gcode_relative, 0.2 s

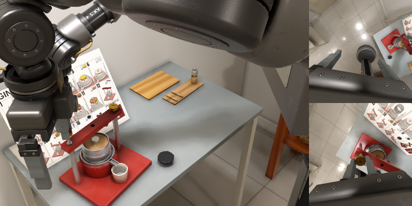R 647 -66 246, 0 0 -100, 6 -100 0, 29. L 547 284 518, 0 0 -100, 0 -100 0, 110. Base. Camera 375 672 909, 2 -79 -61, -100 -1 -2

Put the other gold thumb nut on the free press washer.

T1 G91 G1 X1.0 Y0.2 Z-4.4 A0.0 B0.0 C0.0 S20.9
